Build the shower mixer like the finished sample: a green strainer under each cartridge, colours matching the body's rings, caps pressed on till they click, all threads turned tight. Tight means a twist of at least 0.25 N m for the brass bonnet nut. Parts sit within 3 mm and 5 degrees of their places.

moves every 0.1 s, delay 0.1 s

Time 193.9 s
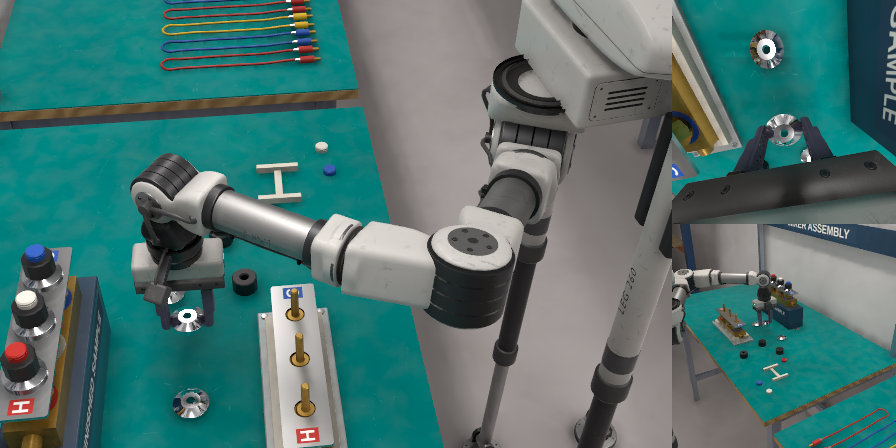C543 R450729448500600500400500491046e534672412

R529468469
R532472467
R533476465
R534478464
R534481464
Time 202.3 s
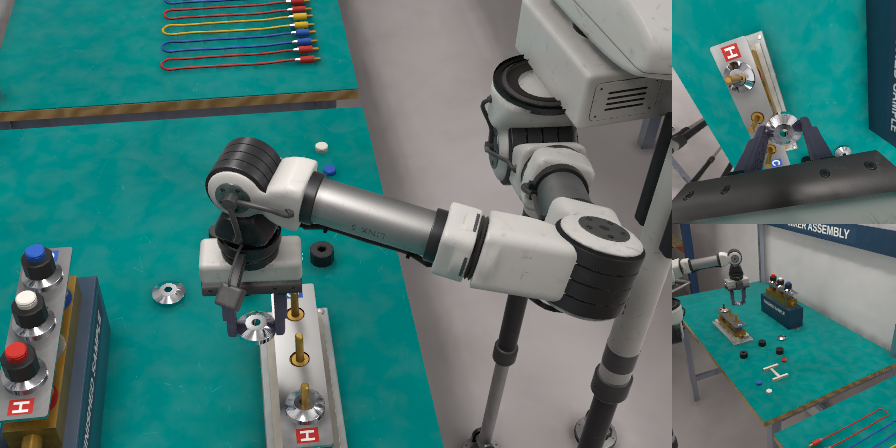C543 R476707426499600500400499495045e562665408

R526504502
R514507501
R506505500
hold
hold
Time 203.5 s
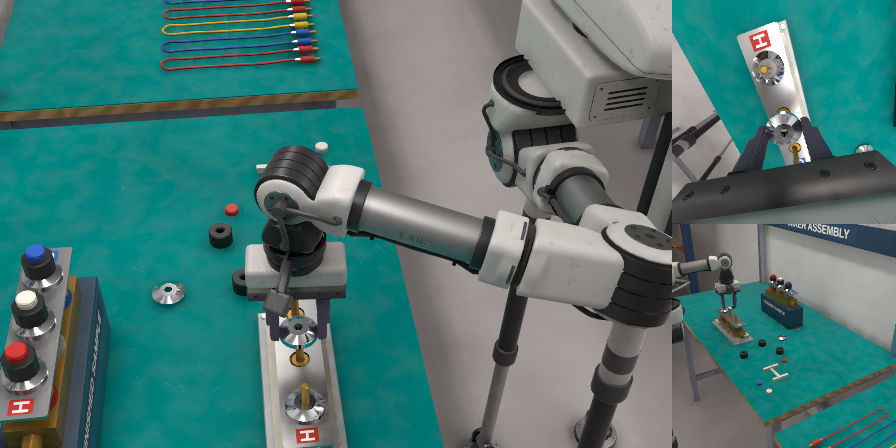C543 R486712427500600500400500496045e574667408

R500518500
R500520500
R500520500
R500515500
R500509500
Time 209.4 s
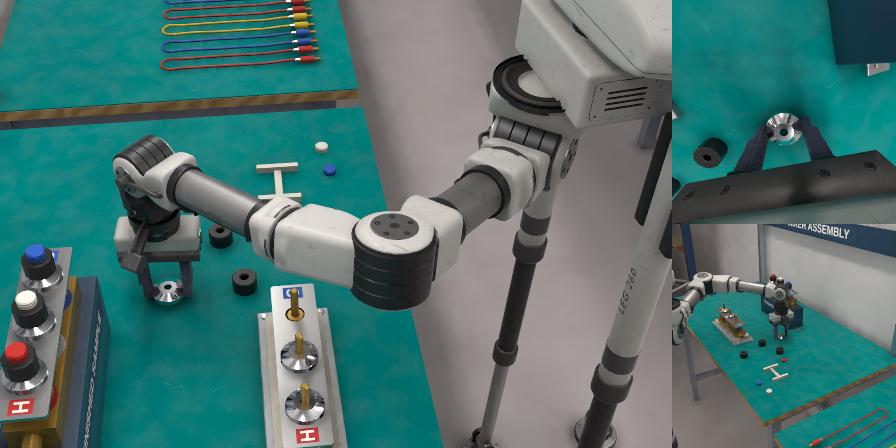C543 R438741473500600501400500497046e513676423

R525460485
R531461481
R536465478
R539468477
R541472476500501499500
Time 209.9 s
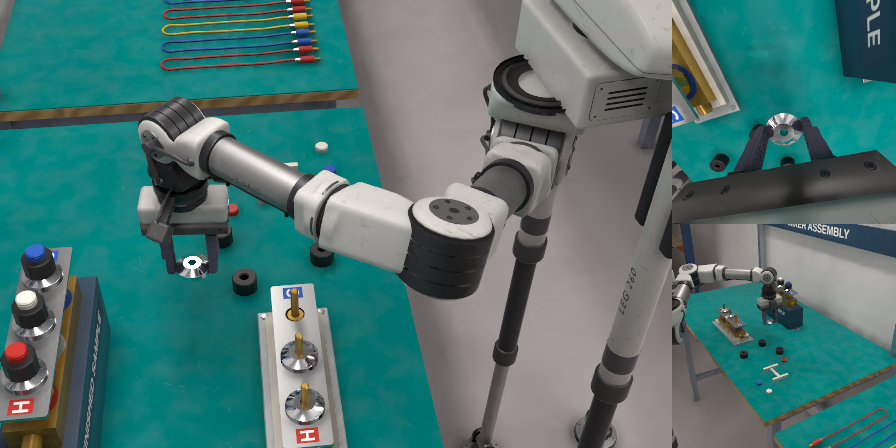C543 R451721465500600500400500497046e528666417

R542475475
R544478474
R544482474
R540488476
R534495479
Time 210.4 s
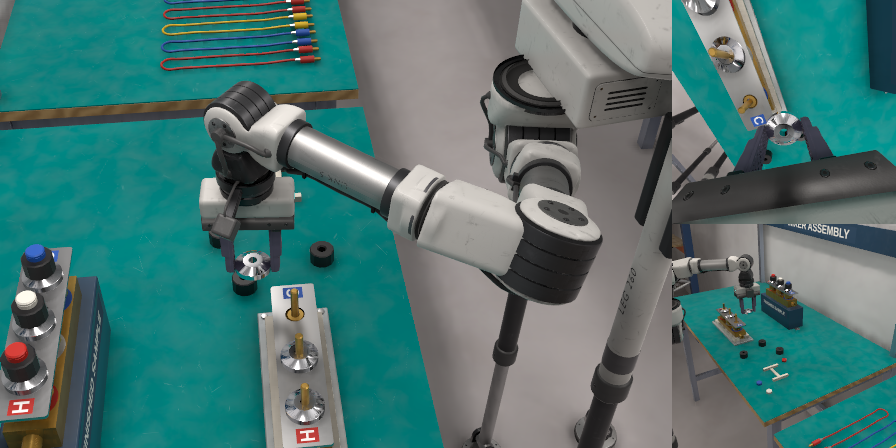C543 R474708452500600500400500498046e553662410

R523502486
R513506492
R505505497
hold
hold
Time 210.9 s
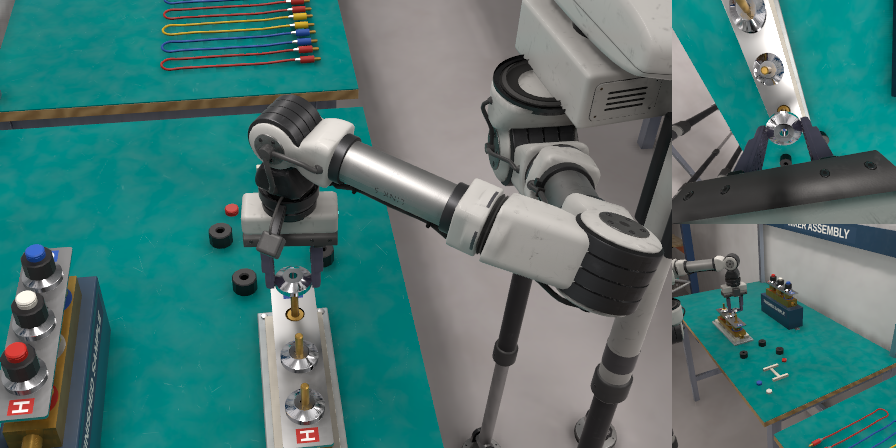C543 R485708446500600500400500498046e566664409

hold
hold
R500506500500501500500
R500511500
R500513500
R500514500
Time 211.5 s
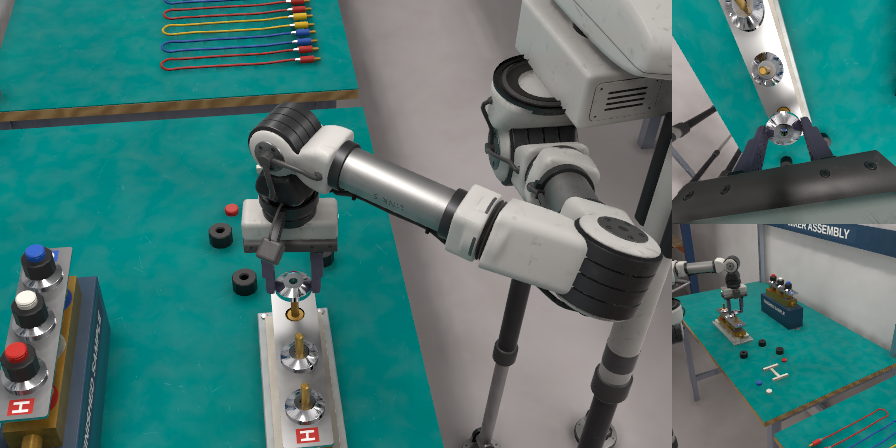C543 R485711446500600500400500499046e566665408

R500520500
R500524500
R500521500
R500514500
R500507500
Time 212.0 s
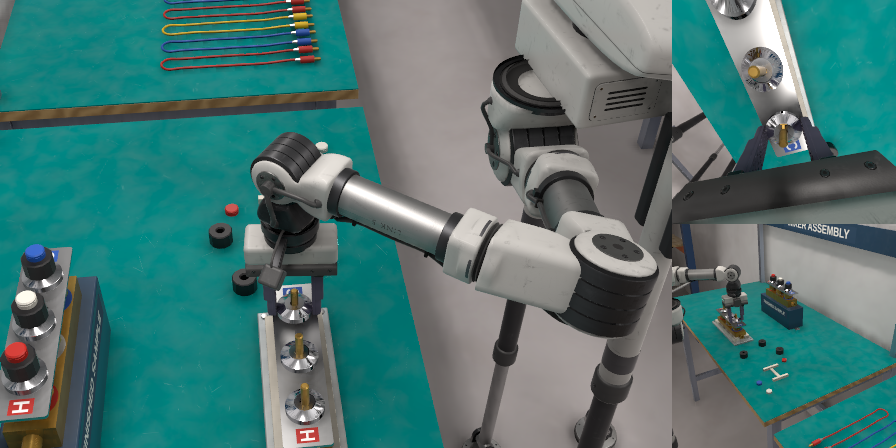C543 R485721446501600500400501499046e566670407

hold
hold
R500500500500501500510
R500500500500501500509
R500500500500500500500
hold
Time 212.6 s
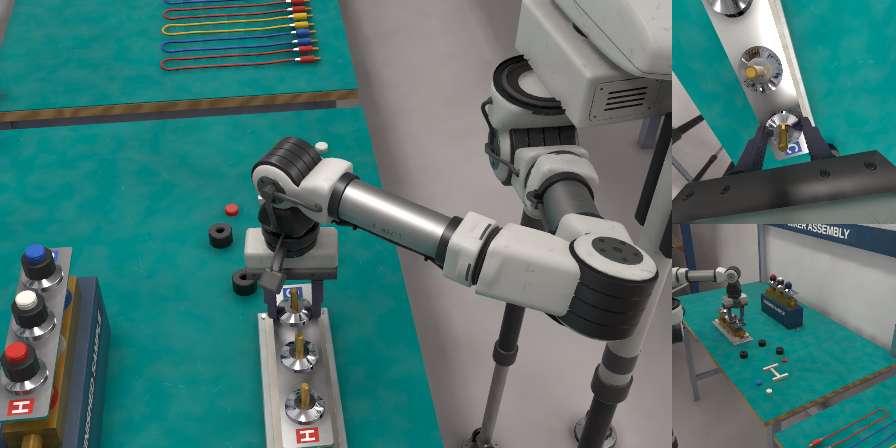C543 R485722446500600500400500500046e566671407

hold
hold
R500497500
R500491501
R501487508
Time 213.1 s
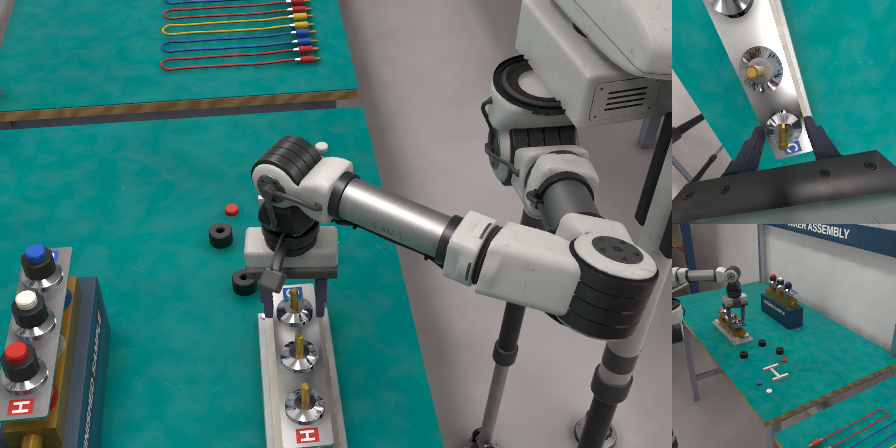C543 R485722446500600500400500500055e566670407

R504486519
R506491532
R508500544e485488504
R510509551e480489504
R510514552e475491505
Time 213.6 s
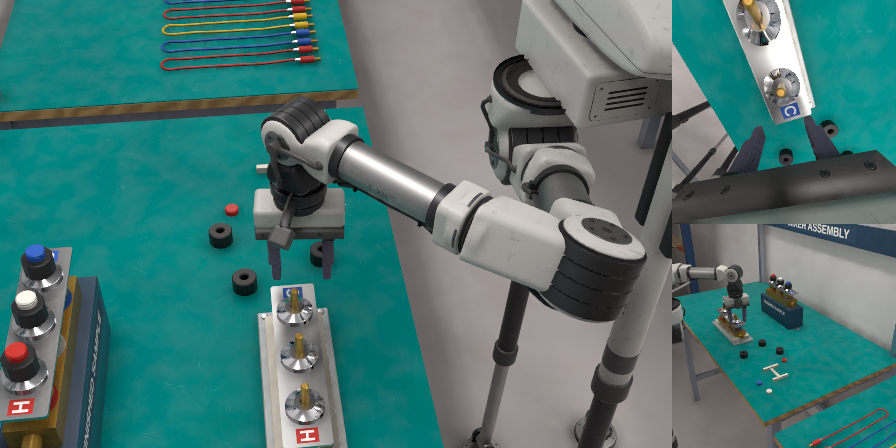C543 R488718461500600500400500500055e562665408

R510518550501501500500
R509522549
R508524544
R507524536
R505521525
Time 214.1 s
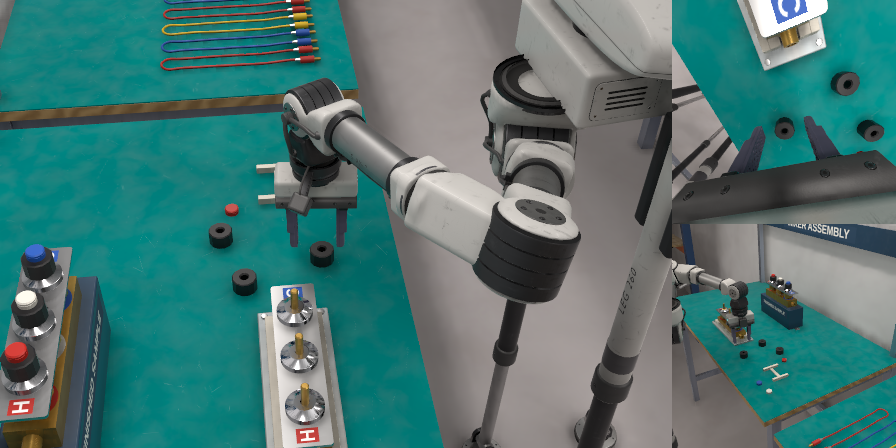C543 R493729486500600500400500500055e546662412

R503516514
R501510506
R500504502
hold
R500500500
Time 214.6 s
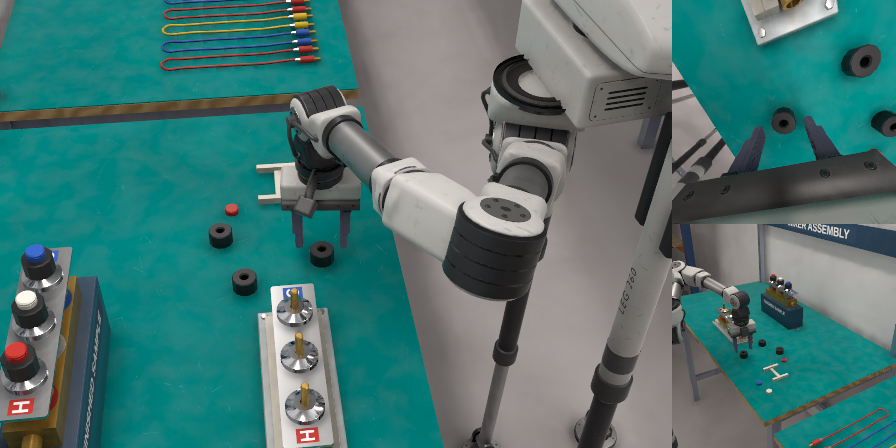C543 R494735491500600501400500500055e538663413

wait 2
R500507500
R500514500
R500517500
R500515500
R500509500
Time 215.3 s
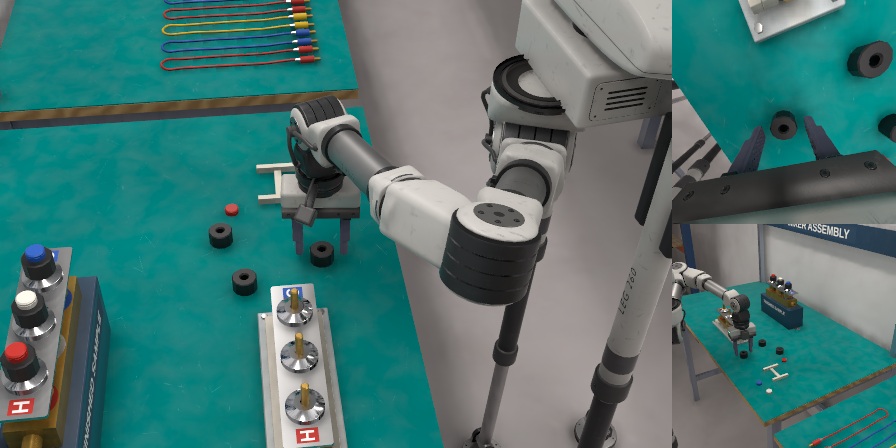C543 R494740491501600501400501500055e537665413

hold
hold
R500499500500500500471
hold
hold
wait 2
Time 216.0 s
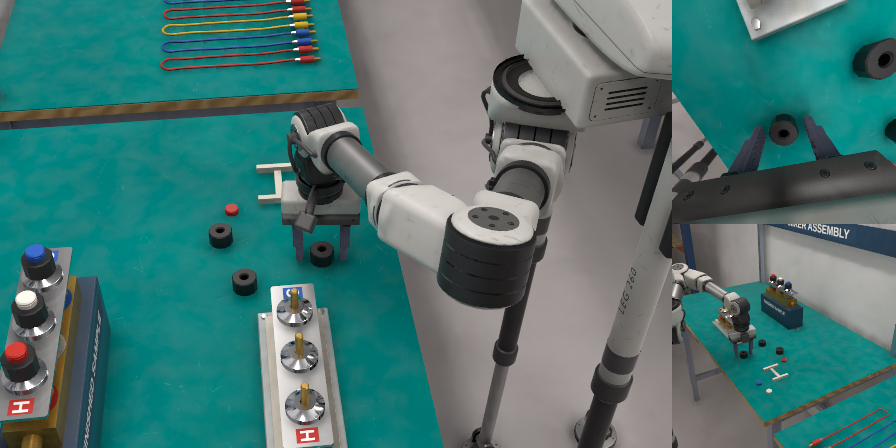C543 R494742491500600501400500500055e536666413

hold
hold
hold
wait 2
R500493500
R500484499
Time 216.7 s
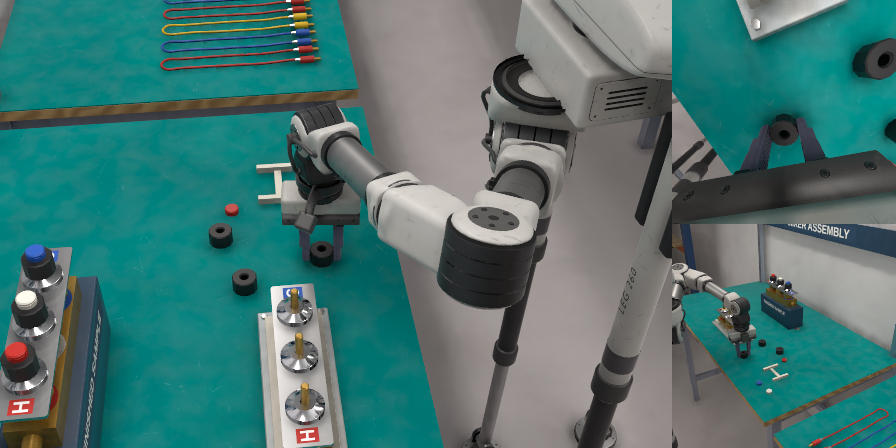C543 R494741491501600501400501500035e536666413

R499470493
R499460487
R498455477
R497457468
R496461460
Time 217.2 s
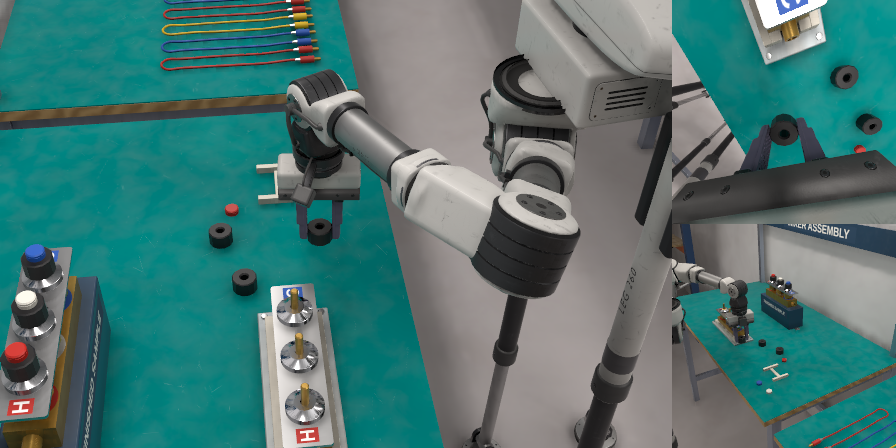C543 R493723484500600501400500500035e546661412

R495467455
R495473451
R494477449
R494481447
R494485446499501500500
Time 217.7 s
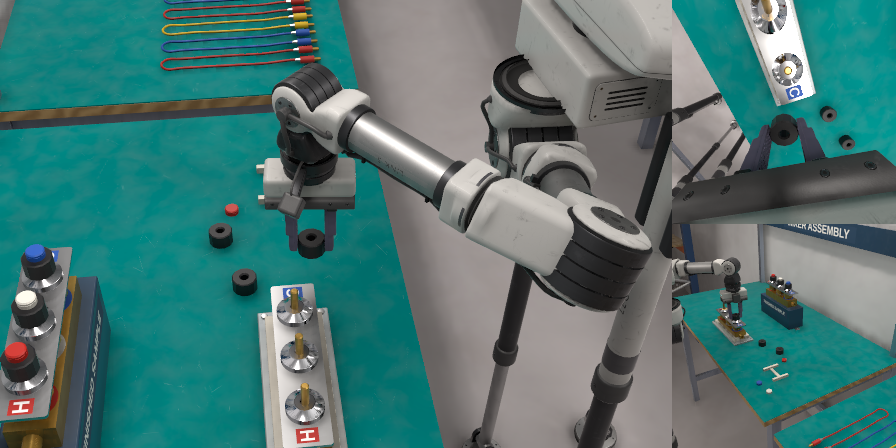C543 R490708460500600501400500501035e563662409

R494490445
R494495445
R495500450e512502500
R495505459e512492503
R497508473e509491503
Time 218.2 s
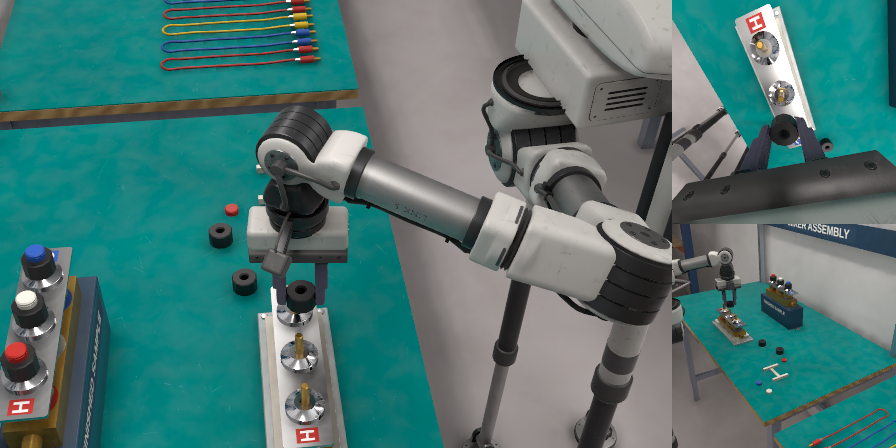C543 R487704432500600501400500501035e571666408

R498509485e504498501
hold
hold
R500500500
hold
hold
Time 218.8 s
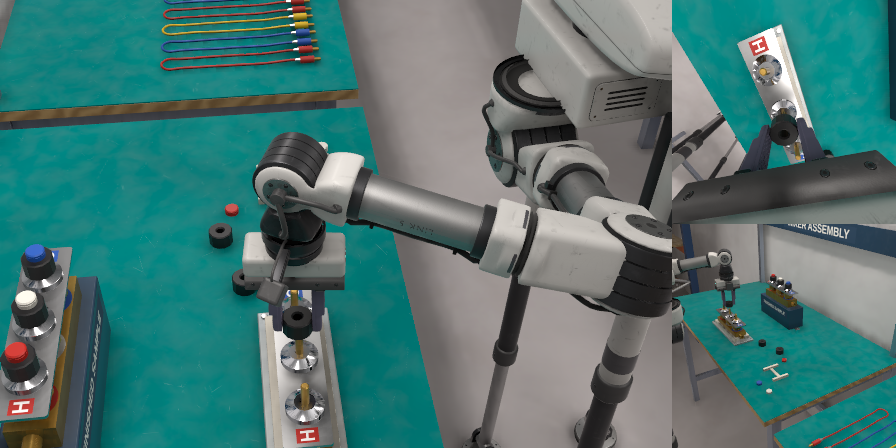C543 R486707427500600500400500502035e574665409

R500505500500501500500
R500509501
R500510501
R500510500
R500514500
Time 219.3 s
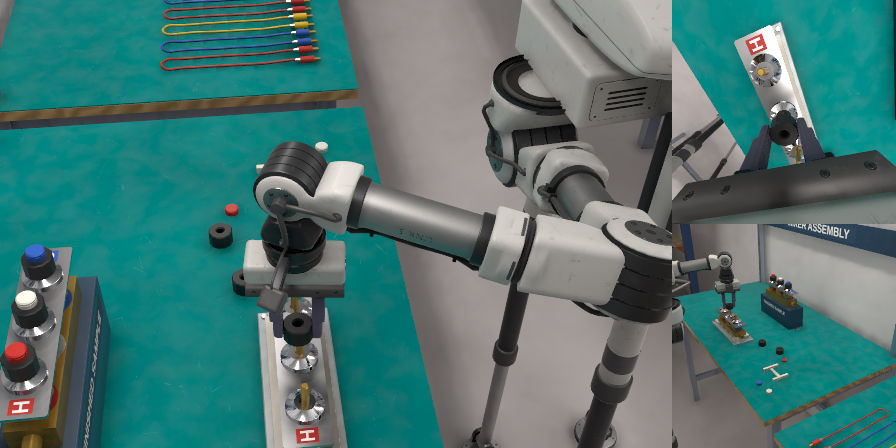C543 R486710427500600500400500502035e574666408

R500518500
R500516500
R500510500
R500504500
R500501500
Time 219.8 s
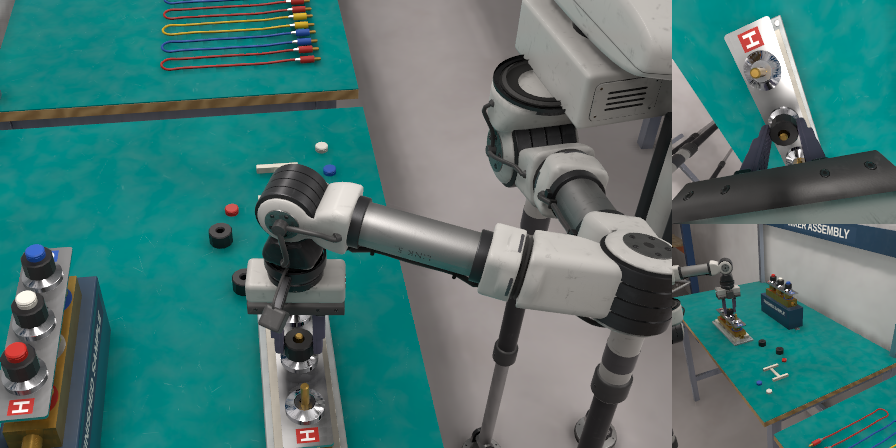C543 R486717427500600500400500502035e574670407

hold
hold
R500501500500500500511
hold
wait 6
R500496500
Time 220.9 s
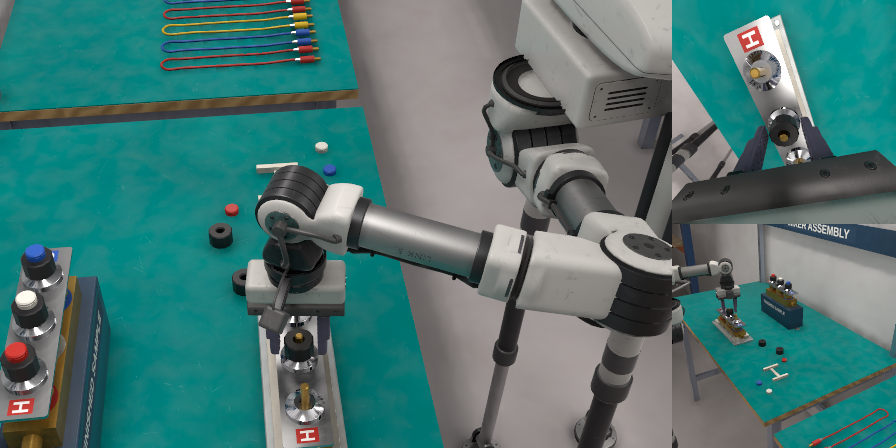C543 R486718427500600500400500502046e574670407

R500490500
R498481503
R496473508
R492473519500500500510
R487480532
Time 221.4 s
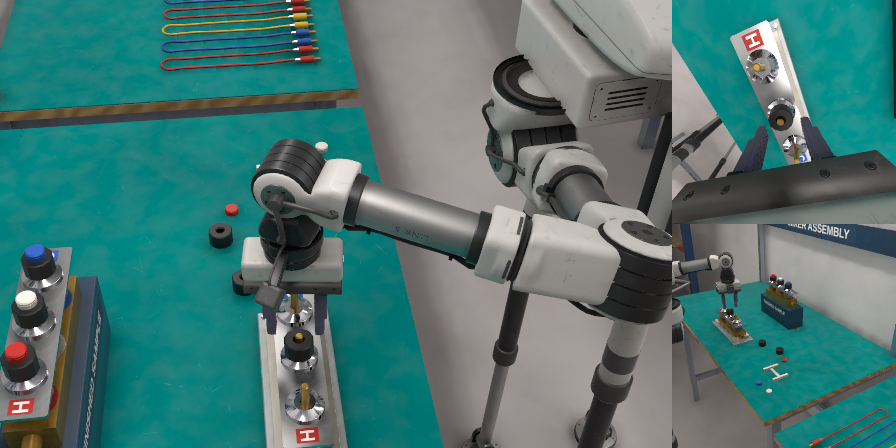C543 R485709429500600500400500502046e573666408

R482491542500501500500
R480501547
R480509549
R481515548
R481520546
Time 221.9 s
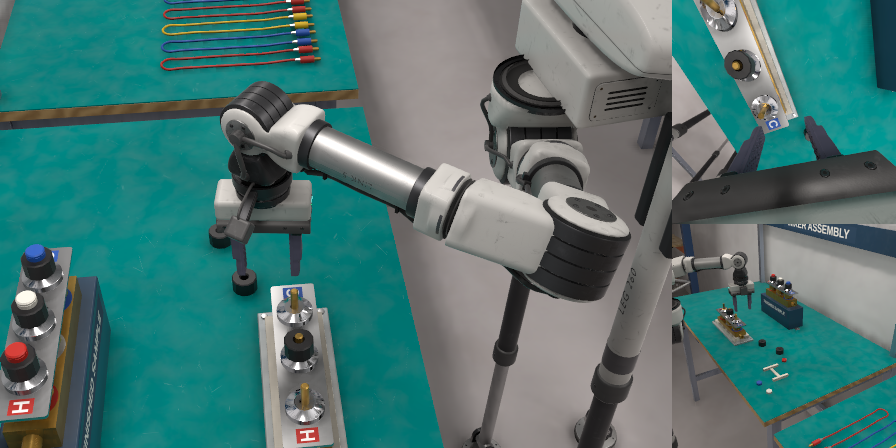C543 R476707452500600500400500503056e558660410

R481525544e462499509
R482530541e463502509
R484535537
R488537529
R493537519
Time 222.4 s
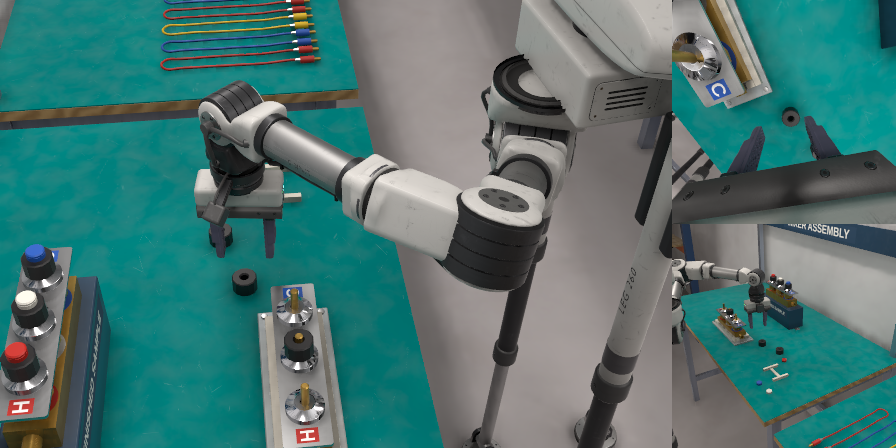C543 R467723473500600500400500503056e537661415

R496530510
R498521504
R500512500
hold
hold
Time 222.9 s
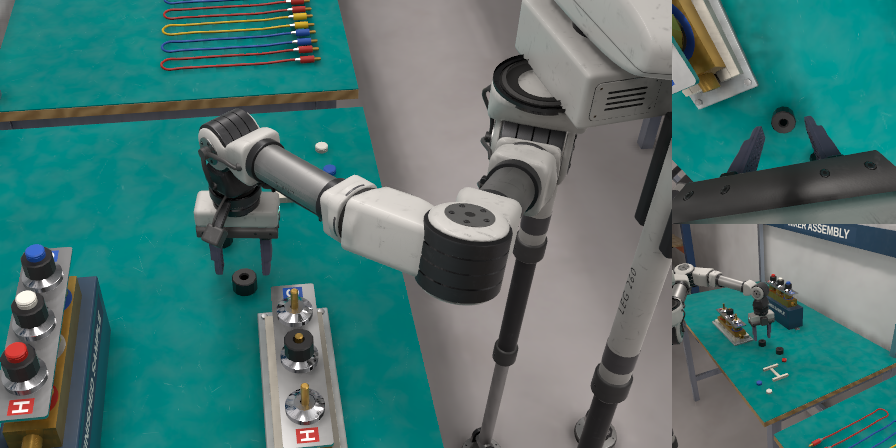C543 R465735477500600501400500503056e531666415

hold
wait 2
R500507500
R500514500
R500517500
R499515500
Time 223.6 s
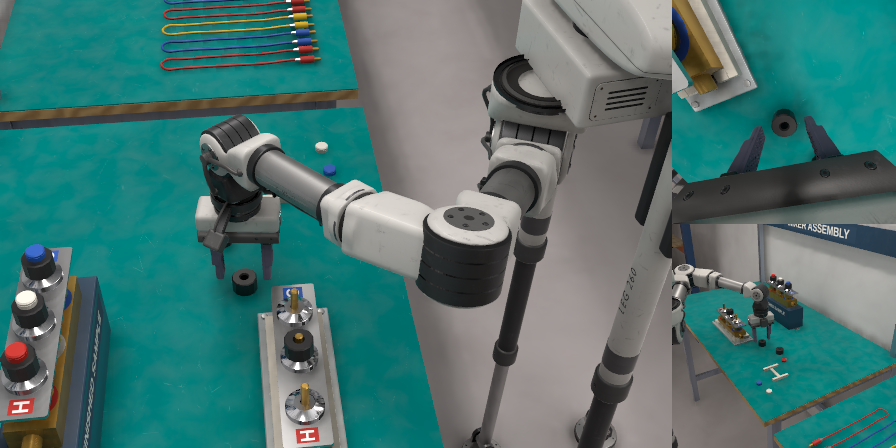C543 R465738477500600501400500503056e530668415

R500509500
R500503500
hold
R500500500500500500470
hold
R500500500
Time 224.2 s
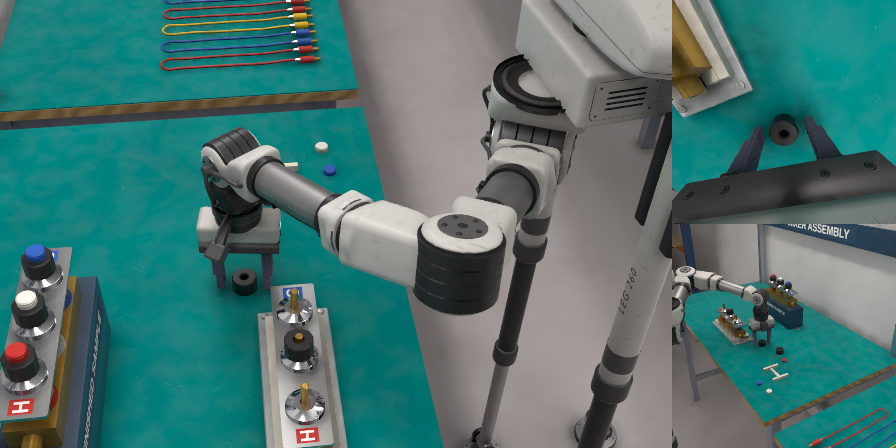C543 R465742477500600501400500503056e530670415

hold
hold
hold
hold
hold
R500493500
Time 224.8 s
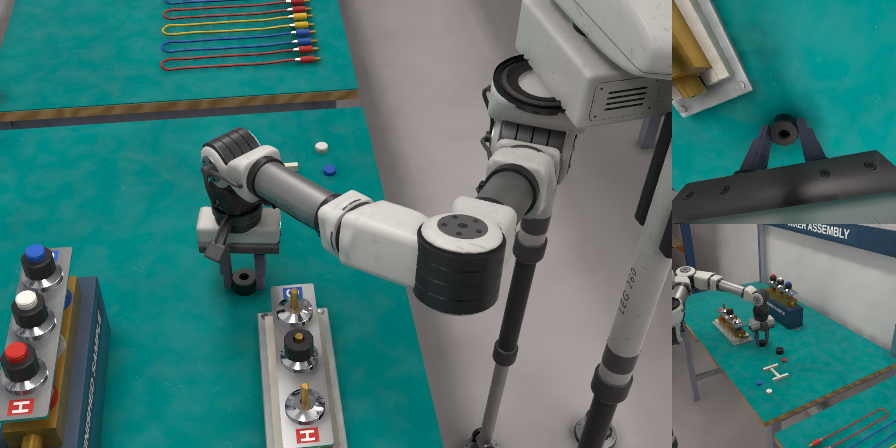C543 R465742477500600501400500503035e530670415

R500485499
R501471496
R503460492
R506454484
R508455475
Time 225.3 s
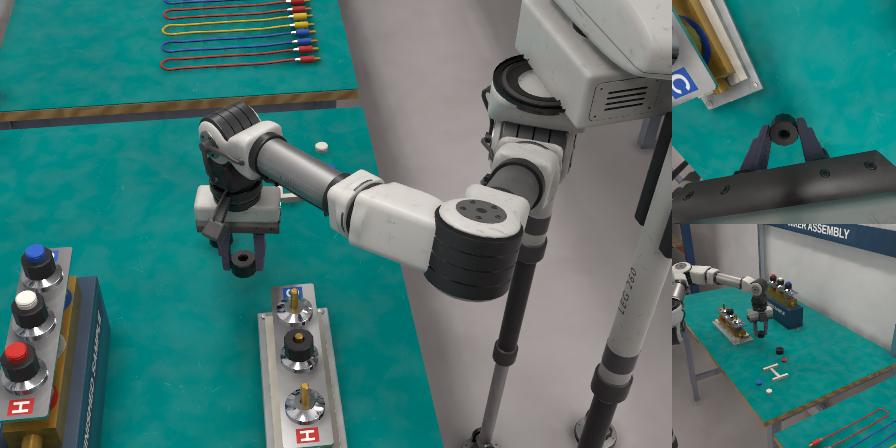C543 R466728475500600501400500503035e533665415

R511460467
R513466461
R514472456500501500500
R515478453
R516484451
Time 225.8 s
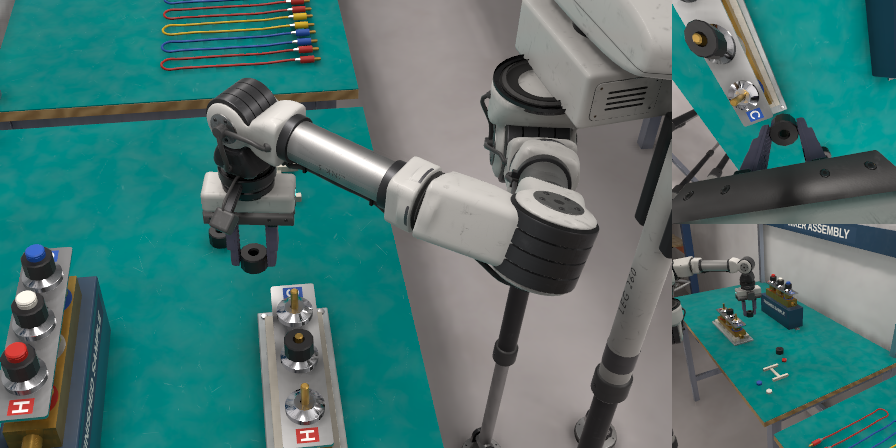C543 R472709455499600501400499504035e550659412

R517488450
R517492449
R517495449
R517498449
R516501450
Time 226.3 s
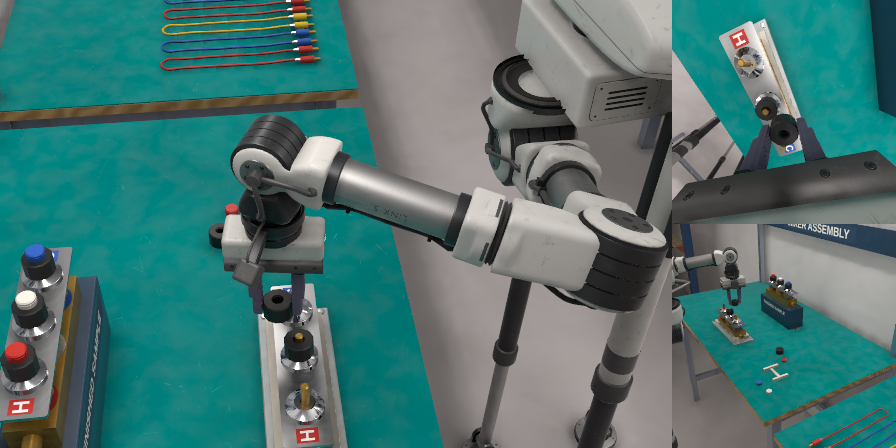C543 R481704429499600501400499504035e567663409

R515503455
R512505462
R509506474
R505506485
R502504493
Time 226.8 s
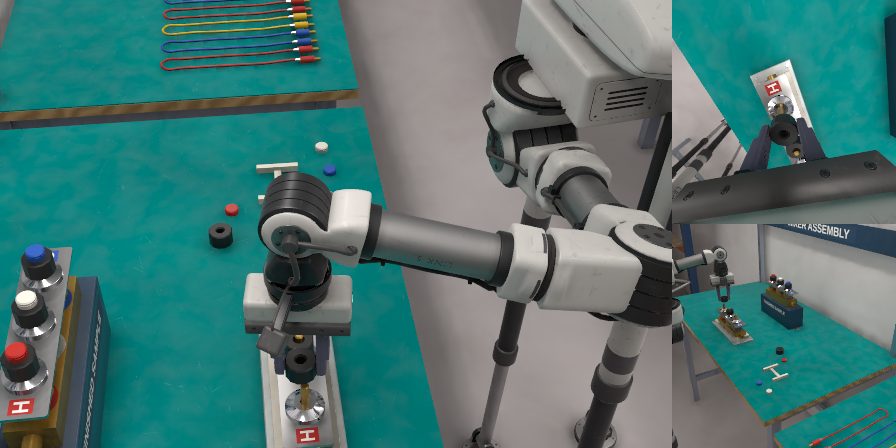C543 R488706409499600501400499504035e576667408

hold
hold
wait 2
R500504501500501500500
R500508500
R500510500500501500500
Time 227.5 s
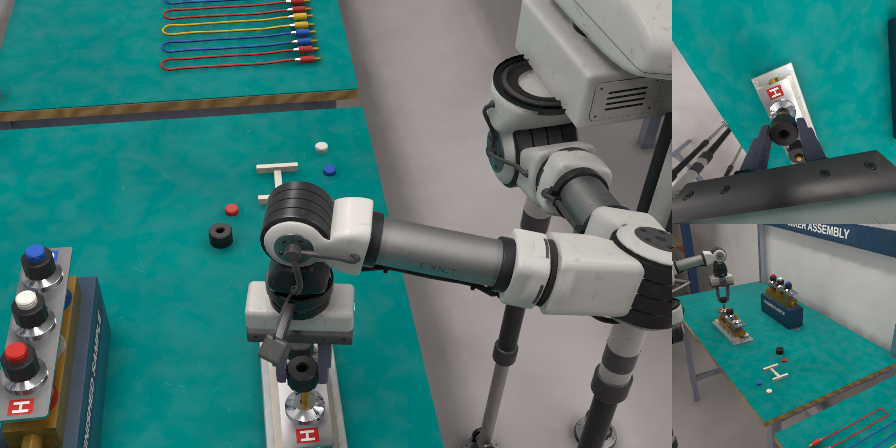C543 R488708408499600500400499505035e577668408

R500511500
R500515500
R499520500
R499516500500500500500
R499509500
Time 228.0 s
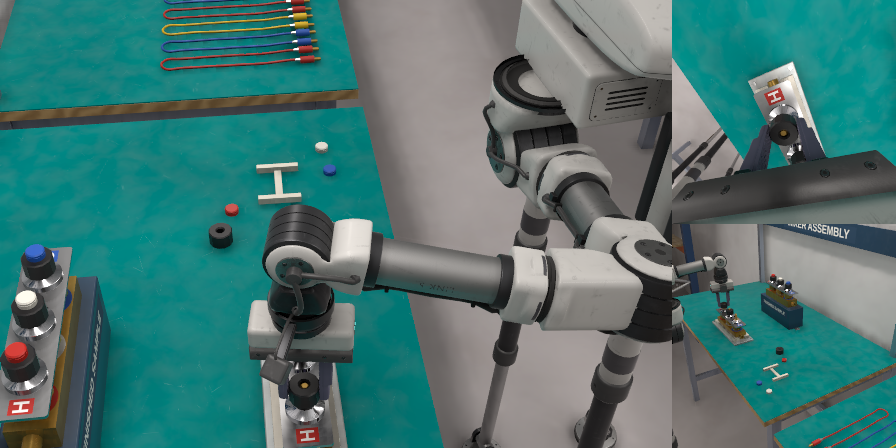C543 R488716408500600501400500506035e578672407

R499504500
hold
hold
R499500500500500500511
hold
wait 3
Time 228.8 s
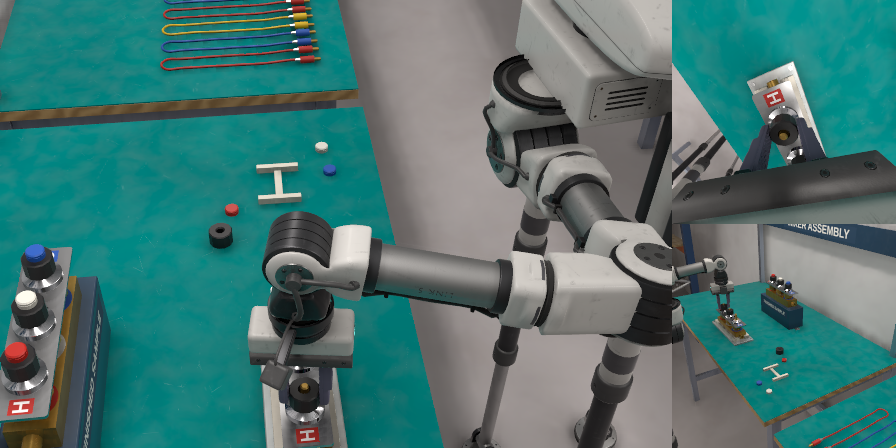C543 R488717408500600500400500506036e578673407

hold
R500496500
R500490500
R499481504
R497472511
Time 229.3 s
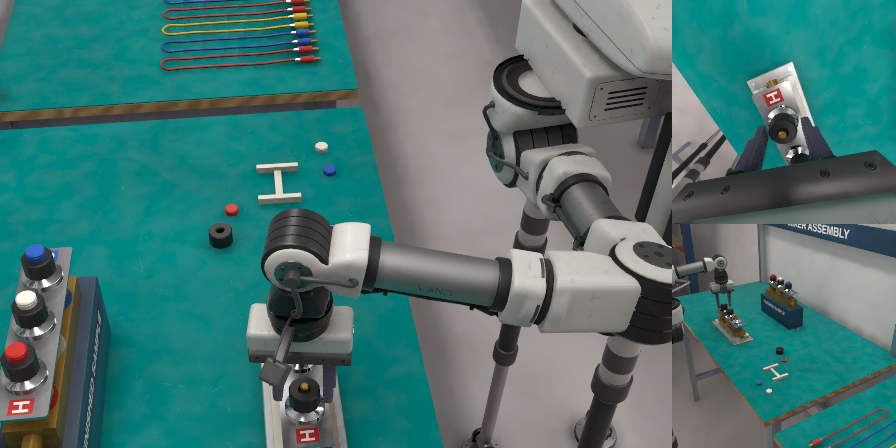C543 R488716408500600500400500506046e577672407

R492471523500500500510e490478505
R486477536e484480504
R483486546
R482495551
R481501552
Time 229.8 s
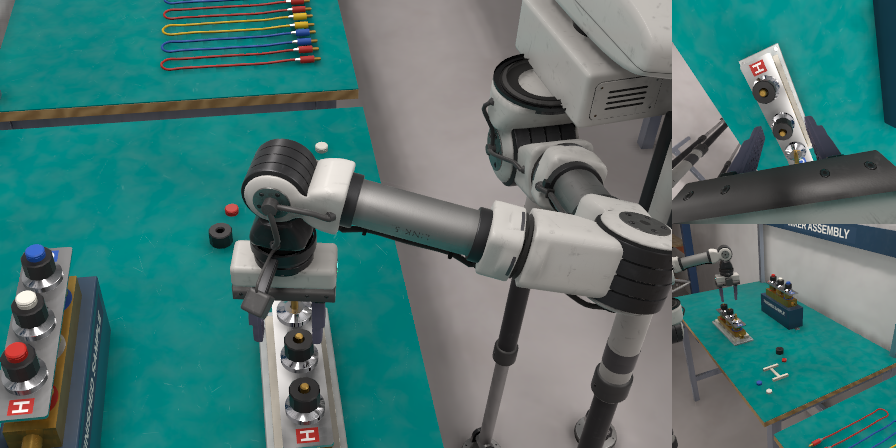C543 R483704422500600500400500506056e571663409

R481505553
R481509552
R481511551500501500500
R482512551
R482514551
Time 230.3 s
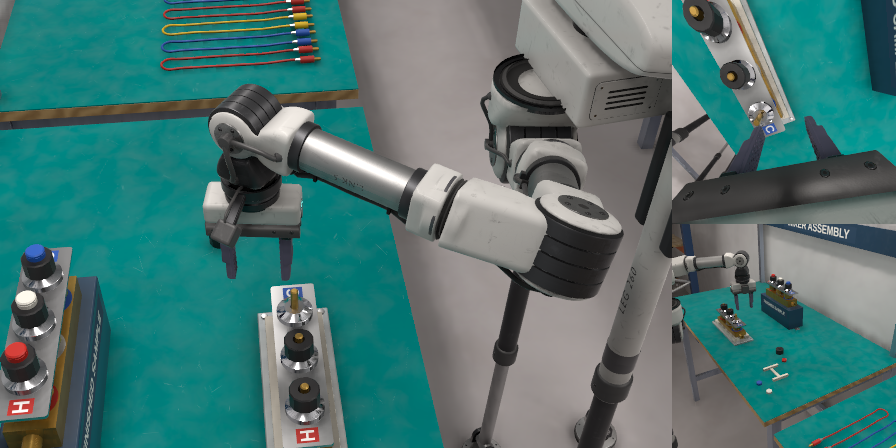C543 R473707450500600500400500506056e554660411

R482516550e459506509
R482518550e456515509
R482520550
R483522549
R483524547
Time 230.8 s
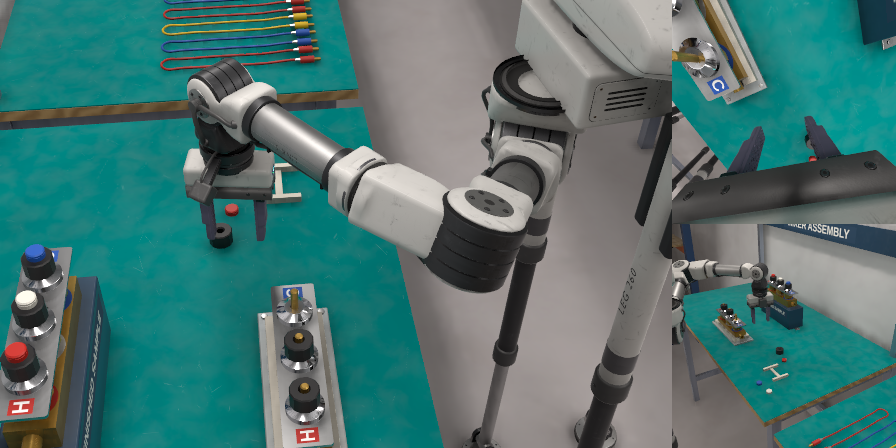C543 R464715476501600500400501506056e531662417

R484526546
R485528541
R488528534
R492524523
R496518512
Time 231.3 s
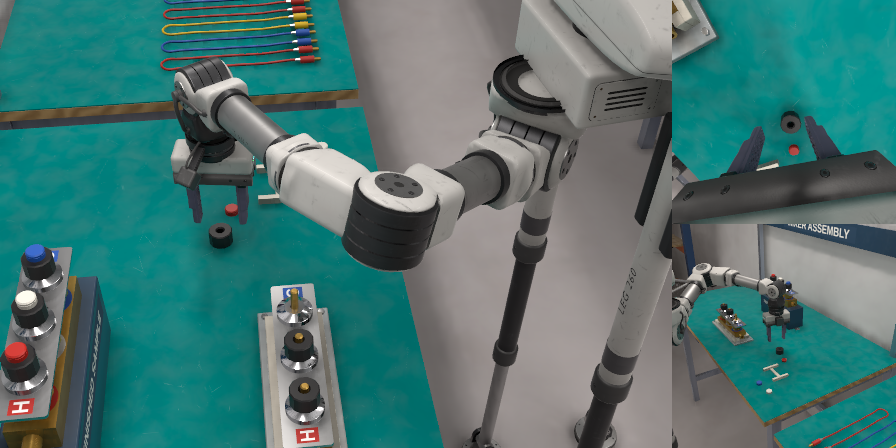C543 R456729499501600500400501506056e511666428

R499511504
R500505501
hold
hold
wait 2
R499507500
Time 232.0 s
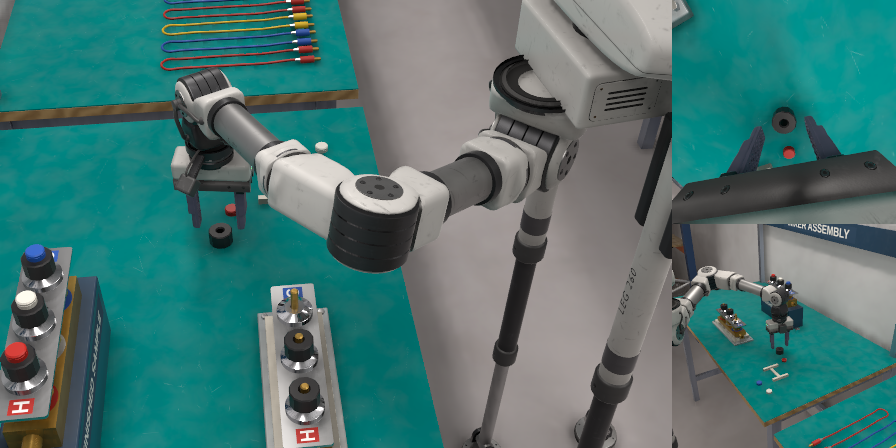C543 R455735502500600500400500506056e508669429

R499514500
R500517500
R500515500
R500509500
hold
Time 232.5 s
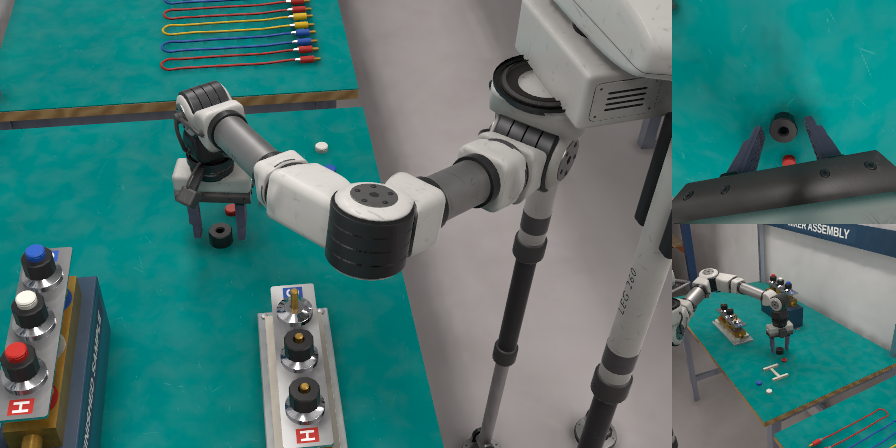C543 R454741502500600500400500506056e507672429

hold
R500499499500501500469
hold
R500500500
hold
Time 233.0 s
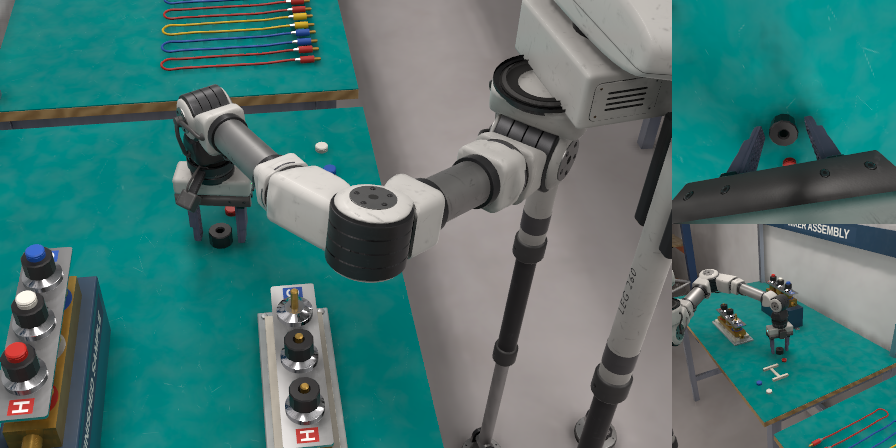C543 R454742502500600500400500507056e507672429

hold
hold
hold
hold
R501495498
R503488495
